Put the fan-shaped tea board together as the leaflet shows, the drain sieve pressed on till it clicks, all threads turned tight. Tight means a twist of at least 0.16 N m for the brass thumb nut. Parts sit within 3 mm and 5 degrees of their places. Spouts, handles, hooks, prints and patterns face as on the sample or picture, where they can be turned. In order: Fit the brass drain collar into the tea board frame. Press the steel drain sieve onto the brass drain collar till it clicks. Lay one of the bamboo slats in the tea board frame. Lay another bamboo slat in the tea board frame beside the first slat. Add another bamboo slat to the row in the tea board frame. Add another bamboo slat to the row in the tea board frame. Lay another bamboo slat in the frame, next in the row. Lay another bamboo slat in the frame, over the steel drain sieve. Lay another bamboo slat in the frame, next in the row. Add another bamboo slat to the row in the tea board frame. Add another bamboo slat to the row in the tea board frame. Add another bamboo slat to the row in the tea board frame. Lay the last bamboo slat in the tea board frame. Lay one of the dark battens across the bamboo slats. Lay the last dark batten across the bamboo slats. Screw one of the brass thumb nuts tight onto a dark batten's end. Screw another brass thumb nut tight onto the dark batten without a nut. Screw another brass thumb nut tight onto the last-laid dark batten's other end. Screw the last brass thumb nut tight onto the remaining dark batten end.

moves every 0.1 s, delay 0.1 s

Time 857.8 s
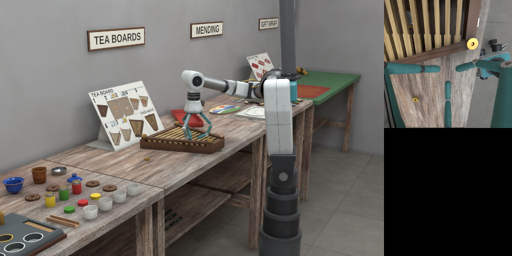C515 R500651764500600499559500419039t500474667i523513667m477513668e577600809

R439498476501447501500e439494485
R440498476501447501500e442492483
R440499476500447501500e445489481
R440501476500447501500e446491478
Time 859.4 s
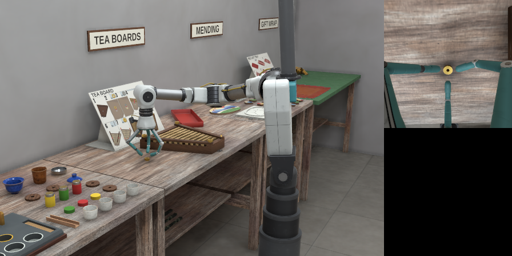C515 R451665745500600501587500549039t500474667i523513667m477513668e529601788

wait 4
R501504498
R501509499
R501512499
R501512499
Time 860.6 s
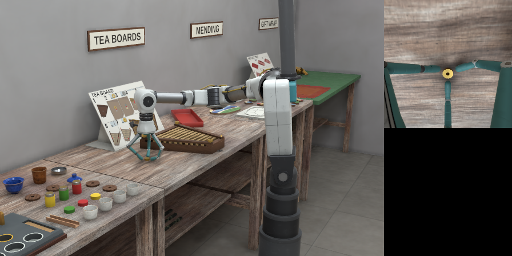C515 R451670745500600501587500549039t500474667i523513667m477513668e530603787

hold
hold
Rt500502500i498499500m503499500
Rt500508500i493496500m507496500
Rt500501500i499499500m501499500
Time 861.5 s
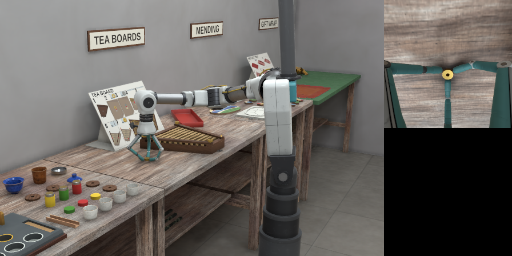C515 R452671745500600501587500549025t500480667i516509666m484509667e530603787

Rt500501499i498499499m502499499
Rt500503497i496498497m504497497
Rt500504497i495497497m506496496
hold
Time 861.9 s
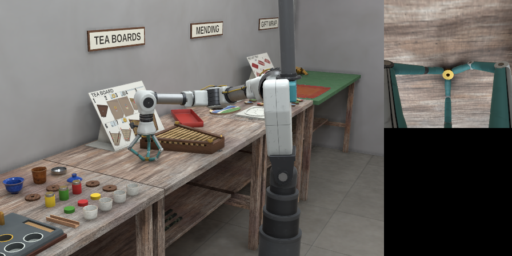C515 R452671745500600501587500549020t500483666i514508666m486508667e530603787

Ri495497498
hold
Rt500504498i494497497
hold
Rm506498497
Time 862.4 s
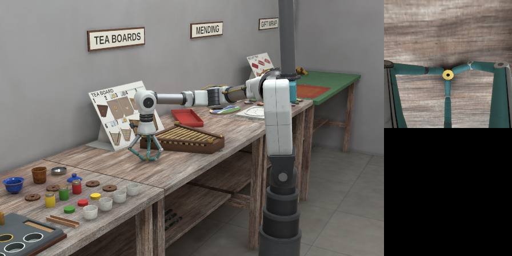C515 R452671745500600501587500549019t500483666i514508666m486507666e530603787

hold
R500494499i494496497m506497497
R500485499t500505498
R501471499500494500500m507497497
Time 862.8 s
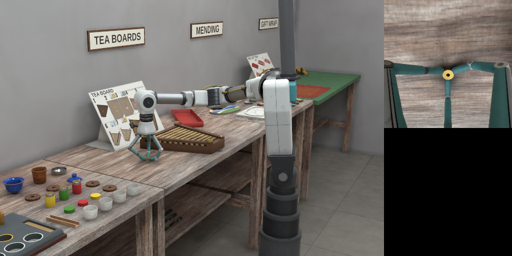C515 R451671745500600501587500549019t500483666i514508666m486508666e530603787

R503456500500484500500i493496497
R512449505500473500500
R527451515500465500500i492496496
R542462524500461499500
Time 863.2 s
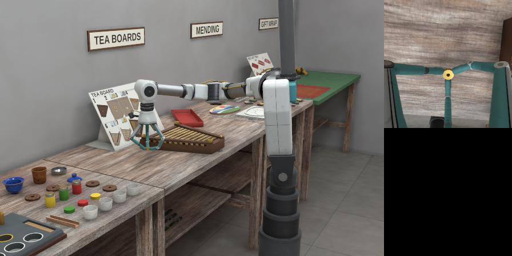C515 R453657746500600501576500565019t500484666i514508667m487508666e530598789

R553474531500460499500t500505497m507496496
R557485534500460499500
R560493535500460499500
R560497536500460499500
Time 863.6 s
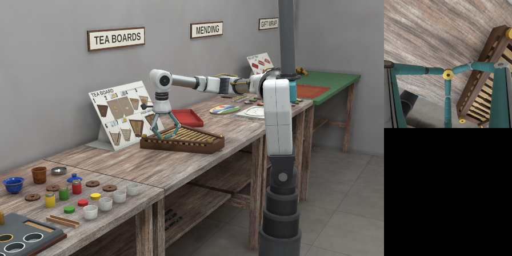C515 R470649757499600501539500592019t500484665i514508666m487508666e543592800

R561498536500460499500
R560498536500460499500
R560498535500460499500
R560499535500460499500
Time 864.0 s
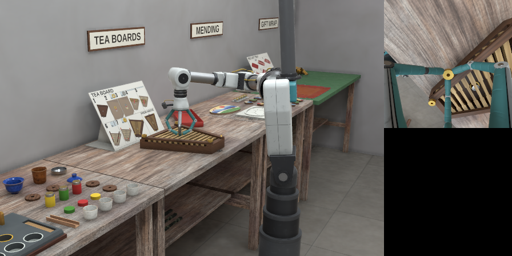C515 R490649770499600501493499600019t500484665i514508666m487507666e566587810

R560499535500460499500
R560498536500459499500
R560498536500459499500
R559498535499460499500
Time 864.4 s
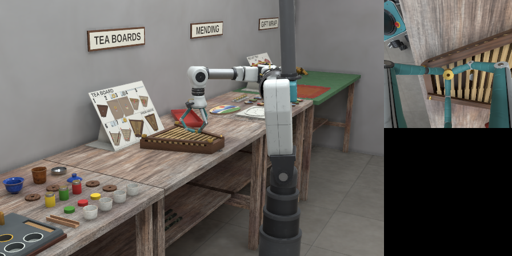C515 R510649783500600501449499586019t500484665i514508666m487507666e590579813

R557498533499462499500t500504498i492495495m508497496
R551498530500470500500
R543498525500482500500
R533498519
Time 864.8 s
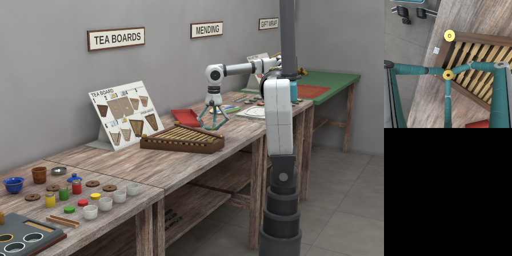C515 R528649795500600500419500559019t500484666i514508666m487508666e613566810

R524499513
R515499508
hold
hold
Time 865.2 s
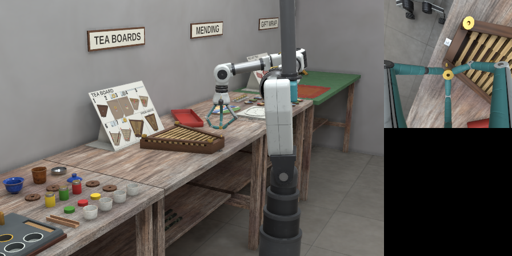C515 R536649799500600500417500556019t500484666i514508666m487508666e623560806

hold
R501498499
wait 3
R501505495
R501512492
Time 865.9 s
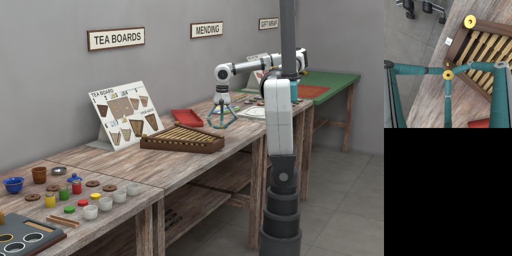C515 R536649800500600500417500556019t500484666i514508666m487508666e623559806

R502516492
R501516493
R501513496
R501509497
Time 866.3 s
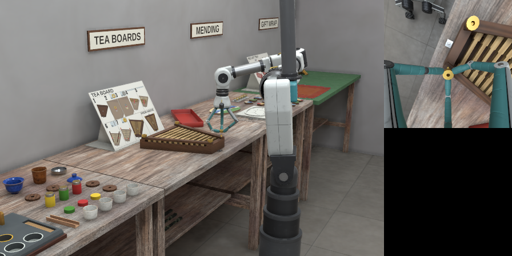C515 R536654798500600500417500556019t500484666i514508666m487508666e622560806

hold
R501501499
hold
hold
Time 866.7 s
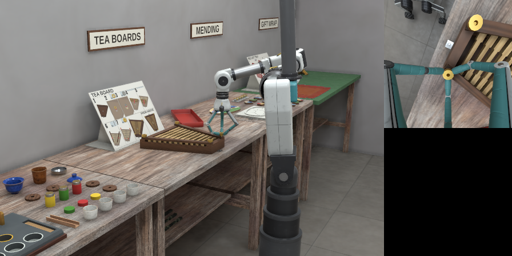C515 R536656798500600500417500556019t500484666i514508666m487508666e622560806

R501499498
hold
Rt500503499i493496496m506497497
Rt500502500i495497497m505498498
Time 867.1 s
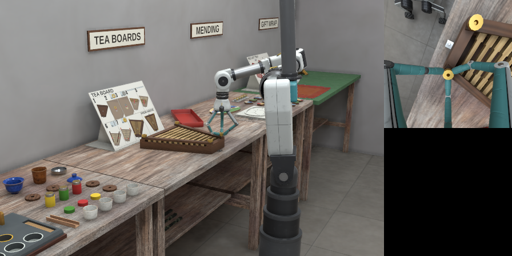C515 R536656798500600500417500556019t500484665i514508666m487508666e622560806

R501499499500503500500
R501499499500510500500t500503499i494496497m506497497e501503500
R501499499500524500500i493496496
R501498498501543500500t500504498i492496496m506496496
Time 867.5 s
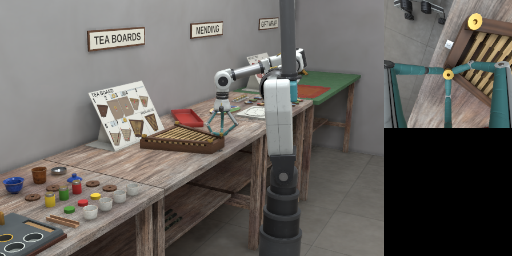C515 R536657798500600500419500559019t500484666i515508666m487508666e622560807

R501498498501558500500t500502499i494497497m504497498
R501498498501566500500t500503498i493496496m505497497
R501498499500569501500t500504498i492496496m506496496e502501499
R501498499500570501500t500505498i491495495m507496496
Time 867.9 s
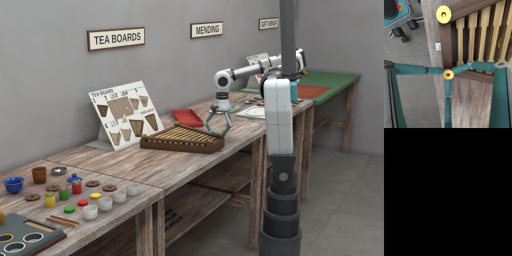C515 R536657798501600500464500593019t500484666i515508666m487508666e622560807

R501498499500570501500
R501498499500570500500
R500497499500570500500
R500497499500570500500t500505497
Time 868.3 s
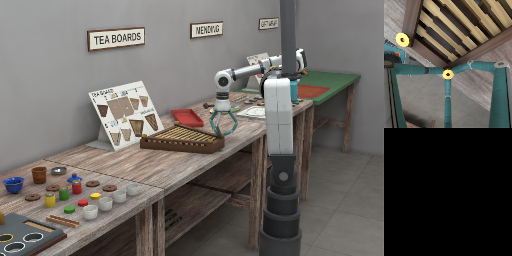C515 R536657798500600500543500590019t500484666i515507666m487507666e622560806

R500497499501570500500e501501500
R501496499501571500500
R501496499500571500500
R501496499500571500500
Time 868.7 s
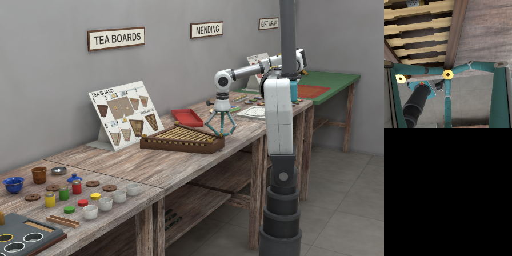C515 R536657797500600500595500531019t500483666i514507666m487507666e622560807

R501496499500570500500e502499499
R501496500500570500500e501500499
R501496500500570500500e502502500
R501496500500570500500
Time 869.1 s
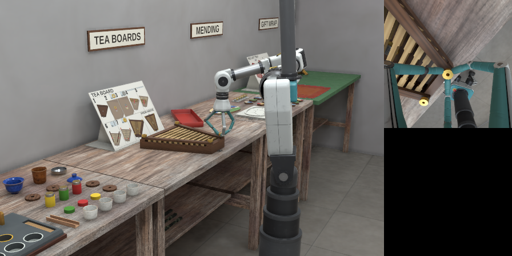C515 R536657797500600500583500444019t500483666i514507667m486507667e622560806

R502496499501570500500
R502496499500571500500
R502496499500571500500
R502496499500571500500
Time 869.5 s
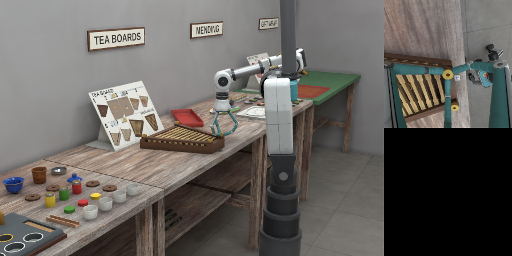C515 R536657798500600500526500403019t500483666i514508667m486507667e622560807

R502496499500570500500e501501499
R502496499500570500500t500505498m509496495
R502496499500570500500
R502496499500570500500
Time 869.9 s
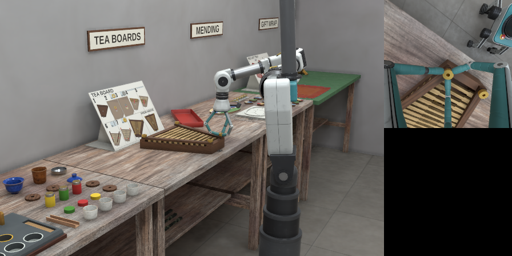C515 R536657798500600500448500415019t500484666i514508667m486508667e622560807

R502496498500558500500
R501496498500537500500
hold
hold
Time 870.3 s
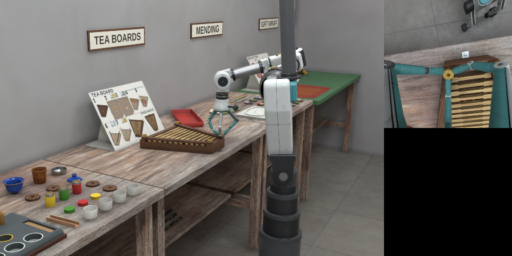C515 R536657798501600500406501467019t500484666i514509667m487508667e621559807

hold
hold
R501498498500500500500
hold
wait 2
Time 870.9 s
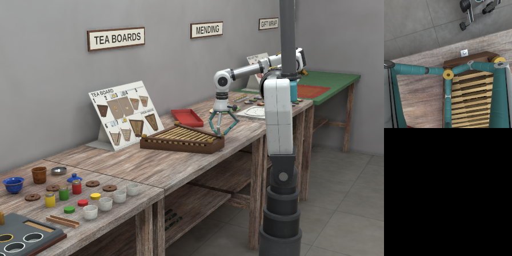C515 R536657798501600500404501472019t500484666i514508667m487508667e621559807

R501498499
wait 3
Rt500504498i492495495m508496495
R501497498500498501500t500502499i496497498m504498498
R501495498500492501500t500499500i500500501m500500501
R501495498500473501500i501500500m499501500
R501496498500453501500t500498500i501501500m499501500
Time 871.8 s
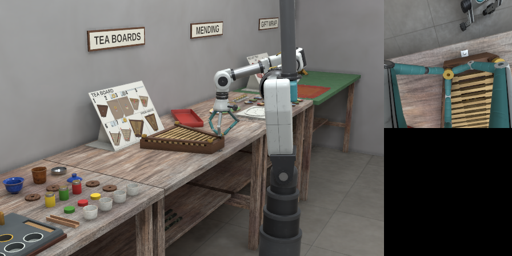C515 R536656798500600500406500467021t500483667i515509668m485508668e621559807

R501498498500438500500t500498500i502501499m499501499
R501499498500432500500t500497500i503501500m498501499
R501499499500430500500t500496500i504502500m496503499e501503500
R500499499500430500500
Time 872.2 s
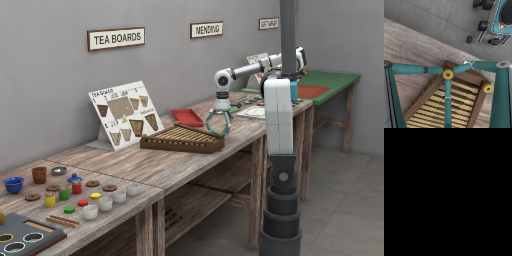C515 R536656798500600500448500414027t500480667i518510667m483510667e622559806

R500499499500429501500t500498501
R500499499500429500500
R501499499500429500500
R501499499500430500500
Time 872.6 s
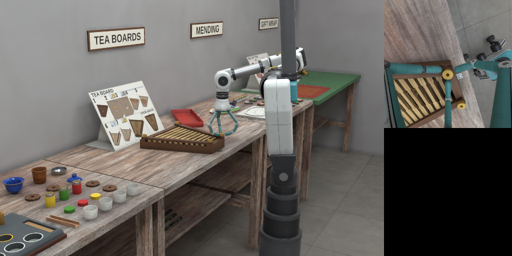C515 R536656798500600500527500404033t500477668i520511667m480512667e622559806

R501499499500430501500e502501499
R500499499500430501500
R500498498500429501500
R500498498500429500500
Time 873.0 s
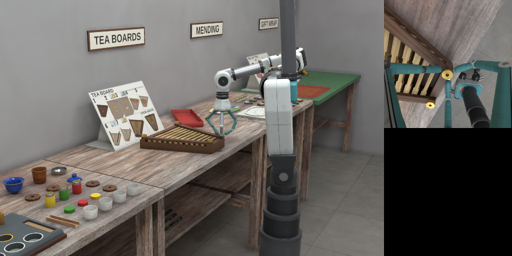C515 R536656798500600500589500454033t500477668i520511667m480512667e622559806

R500499498500429500500
R501499499500429500500e502502500
R501499499500430500500
R501499499500430500500
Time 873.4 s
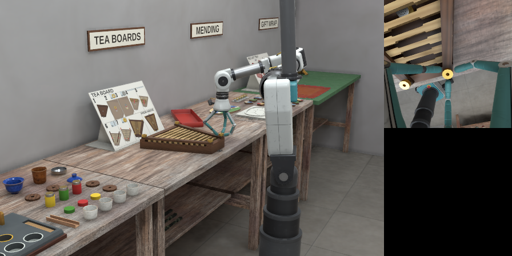C515 R536656798500600500594500533033t500477668i520511667m480512667e622559806

R500499499500430500500
R500499499500429500500
R500499499500429501500e502501499
R501499498500429501500
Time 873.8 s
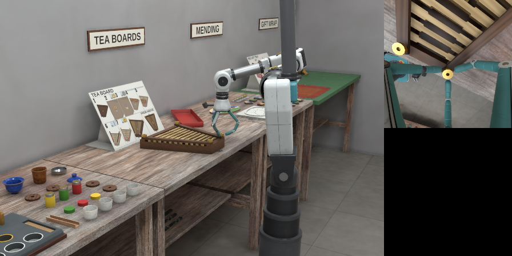C515 R536657798500600500531500595033t500477668i520511667m480512667e622560807

R501499498500429500500
R501499498500430500500
R500499499500430500500
R500499499500430500500e501502500
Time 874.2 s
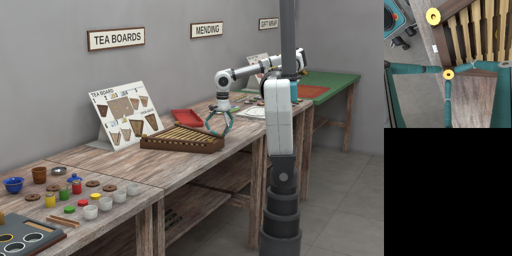C515 R536657798500600500452500588033t500477668i520511667m480512667e622559806

R501498499500429500500
R501498499500433500500
R501499499500452500500
R500499499500474500500
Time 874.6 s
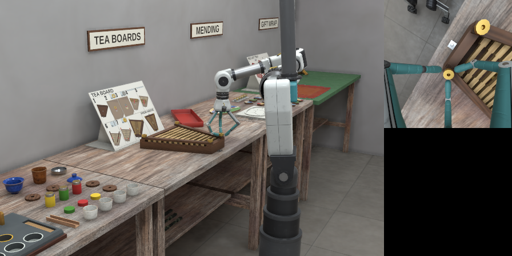C515 R536657798500600500407500537033t500477668i520511667m480512667e622560806

hold
hold
hold
hold
R501499498500503500500t500505500i496498500m504498500
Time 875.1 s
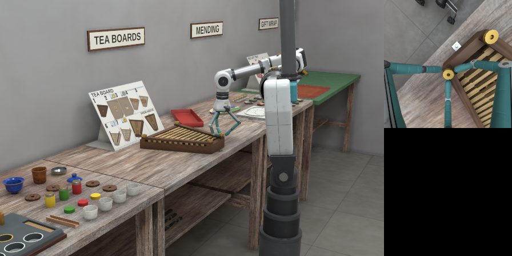C515 R536657798500600500403500523033t500477668i520511667m480512667e622560806

R501499498500510500500
R501499498500528500500t500505500i496498500m504498500
R501498499500548500500t500503500i496498500m504497500e501502500
R500498499500562500500t500501500i499499500m501499500
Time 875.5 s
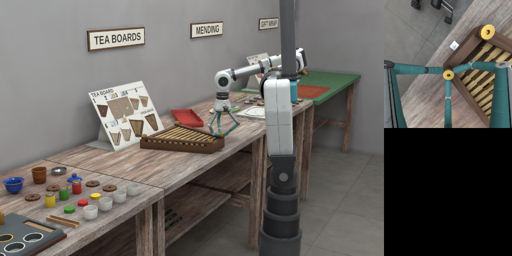C515 R536657797500600500409500541023t500483668i516509667m484510667e622560806

R500498499500568500500t500504497i495497497m504497497
R501499499500569500500t500508495i490495494m508495495
R501499499500570500500t500509494i488494493m510494494
R501498499501570500500i488495494e501502500
